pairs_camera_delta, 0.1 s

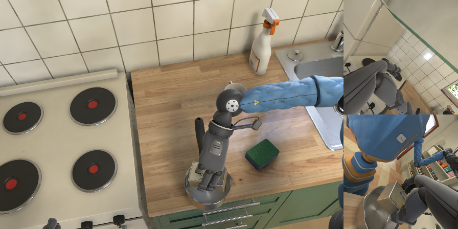R 102 169 817, -18 60 78, -26 73 -63, 56, tips 17 11 124, 27 83 125, 6 84 125, -13 42 57. L -167 227 496, 55 -55 62, 84 35 -42, 96, tips 17 13 122, 29 -106 124, 6 -107 125, -18 -107 121. Camera 894, -6 -58 -81

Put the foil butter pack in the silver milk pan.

R: position x=+3 y=+7 z=+12 grip=-15 thumb thumb_x=+3 thumb_y=+32 thumb_z=-7 index index_x=-1 index_y=-16 index_z=-2 middle middle_x=+0 middle_y=-17 middle_z=-3 ring ring_x=+0 ring_y=-1 ring_z=+1 | L: position x=+0 y=+0 z=+0 rotation rx=+0.1 ry=+0.0 rz=+0.0
